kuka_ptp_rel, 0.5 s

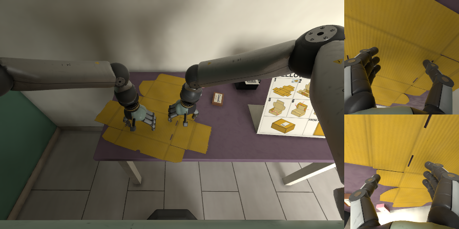R joints 99 14 -125 90 -49 -4 75, 598 -50 41, 25 8 -97, -2 100 8, 99, tips 0 -59 145, 23 58 147, 0 58 147, -23 58 147. L joints 93 32 -114 97 -62 -3 63, 548 148 42, 9 -7 -99, 3 100 -7, 99, tips 0 59 145, 23 -58 146, 0 -58 146, -23 -58 147. Torso joints 720. Base. Head 0 52. Camera 131 1 659, 61 0 -79, 0 -100 0

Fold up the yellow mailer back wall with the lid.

R: PTP_REL {A1 -0.97, A2 8.31, A3 1.37, A4 4.18, A5 5.20, A6 -2.56, A7 -6.27}
R: GRIP(99.6)
L: PTP_REL {A1 -1.07, A2 1.62, A3 0.26, A4 -13.77, A5 6.92, A6 4.30, A7 -13.86}
